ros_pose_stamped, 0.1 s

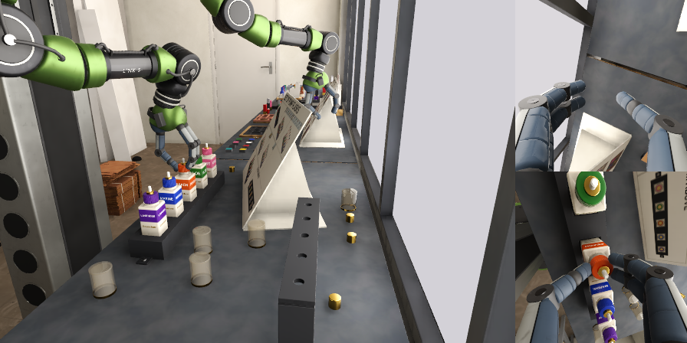R 212 59 130, 25 -1 -97, 97 -2 25, 21, tips 0 -20 145, 12 18 146, -12 19 147. L 553 559 180, 34 -1 -94, -93 -17 -34, 40, tips 0 29 146, 12 -28 147, -12 -28 147. Base. Camera 550 -711 377, -18 93 -32, 98 18 -2
right_pose: {position: {x: 0.2121, y: 0.0593, z: 0.1301}, orientation: {x: 0.709, y: 0.694, z: 0.085, w: 0.092}}
right_gripper: {position: 0.0210}
right_thumb: {thumb_x: 0.0000, thumb_y: -0.0200, thumb_z: 0.1452}
right_index: {index_x: 0.0115, index_y: 0.0177, index_z: 0.1463}
right_middle: {middle_x: -0.0115, middle_y: 0.0185, middle_z: 0.1468}
left_pose: {position: {x: 0.5535, y: 0.5585, z: 0.1801}, orientation: {x: -0.752, y: 0.636, z: -0.136, w: 0.110}}
left_gripper: {position: 0.0399}
left_thumb: {thumb_x: 0.0000, thumb_y: 0.0289, thumb_z: 0.1455}
left_index: {index_x: 0.0115, index_y: -0.0283, index_z: 0.1468}
left_middle: {middle_x: -0.0115, middle_y: -0.0279, middle_z: 0.1467}
base: {forward: 0.0000, left: 0.0000, turn_left: 0.000}

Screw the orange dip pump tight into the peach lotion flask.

right_pose: {position: {x: 0.2122, y: 0.0613, z: 0.1297}, orientation: {x: 0.885, y: 0.448, z: 0.055, w: 0.108}}
right_gripper: {position: 0.0050}
right_thumb: {thumb_x: 0.0000, thumb_y: -0.0082, thumb_z: 0.1407}
right_index: {index_x: 0.0115, index_y: 0.0094, index_z: 0.1436}
right_middle: {middle_x: -0.0115, middle_y: 0.0085, middle_z: 0.1430}
left_pose: {position: {x: 0.5537, y: 0.5587, z: 0.1800}, orientation: {x: -0.752, y: 0.636, z: -0.136, w: 0.109}}
left_gripper: {position: 0.0402}
left_thumb: {thumb_x: 0.0000, thumb_y: 0.0292, thumb_z: 0.1453}
left_index: {index_x: 0.0115, index_y: -0.0285, index_z: 0.1471}
left_middle: {middle_x: -0.0115, middle_y: -0.0282, middle_z: 0.1472}
